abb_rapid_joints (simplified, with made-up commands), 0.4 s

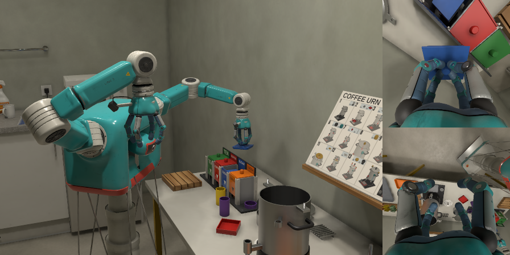R joints 110 99 -69 111 125 -114 -45, 312 -393 478, 0 0 -100, 0 100 0, 60, tips 0 -37 123, 36 0 123, 0 36 123, -36 0 123. L joints 68 93 -72 97 -77 78 -128, 430 497 223, 4 -6 -100, -83 -56 0, 12, tips 0 11 123, 12 0 122, 0 -14 123, -14 0 123. Torso joints 452. Base. Camera 771 -1399 784, -30 92 -24, 95 30 -2
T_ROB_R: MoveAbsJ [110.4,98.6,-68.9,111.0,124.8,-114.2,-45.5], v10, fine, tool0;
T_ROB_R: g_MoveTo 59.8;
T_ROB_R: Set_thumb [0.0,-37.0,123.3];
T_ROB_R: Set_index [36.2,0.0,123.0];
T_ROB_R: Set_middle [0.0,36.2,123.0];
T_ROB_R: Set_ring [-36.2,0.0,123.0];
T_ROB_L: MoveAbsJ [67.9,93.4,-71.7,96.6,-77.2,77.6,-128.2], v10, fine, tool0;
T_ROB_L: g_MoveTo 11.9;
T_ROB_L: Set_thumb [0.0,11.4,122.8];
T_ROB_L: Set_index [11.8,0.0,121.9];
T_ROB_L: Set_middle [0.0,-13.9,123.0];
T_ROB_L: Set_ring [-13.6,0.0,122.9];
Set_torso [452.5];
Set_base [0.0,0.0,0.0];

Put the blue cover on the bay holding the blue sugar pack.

T_ROB_R: g_MoveTo 59.5;
T_ROB_R: Set_thumb [0.0,-36.7,123.6];
T_ROB_R: Set_index [36.5,0.0,123.1];
T_ROB_R: Set_middle [0.0,36.5,123.1];
T_ROB_R: Set_ring [-36.5,0.0,123.1];
T_ROB_L: MoveAbsJ [69.8,92.5,-68.7,106.3,-76.3,79.9,-133.5], v200, fine, tool0;
T_ROB_L: g_MoveTo 0.2;
T_ROB_L: Set_thumb [0.0,-3.5,114.4];
T_ROB_L: Set_index [-7.2,-1.0,110.9];
T_ROB_L: Set_middle [-1.0,10.1,109.0];
T_ROB_L: Set_ring [10.4,-1.0,108.9];
